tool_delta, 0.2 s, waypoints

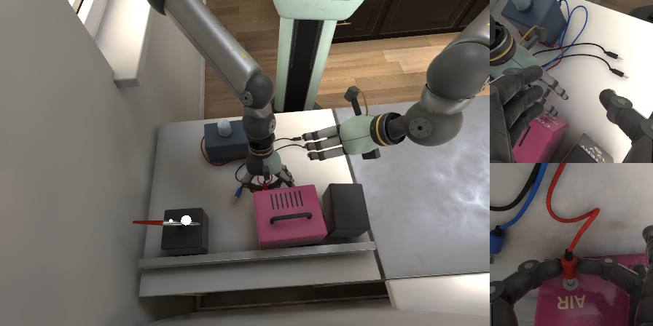R 23 677 275, 8 95 -31, 99 -3 15, 12, tips 0 -18 129, 23 80 145, 0 12 130, -23 77 145. L 156 515 333, -52 77 38, 80 29 52, 60, tips 0 40 145, 23 -38 146, 0 -38 147, -23 -38 147. Base. Camera 1470, -5 88 47, 100 6 0

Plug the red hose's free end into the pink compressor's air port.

R500500500500500500509t500495500i500500500m500504500r500500500 Lt500500500i500500500m500500500r500499500 B500500500
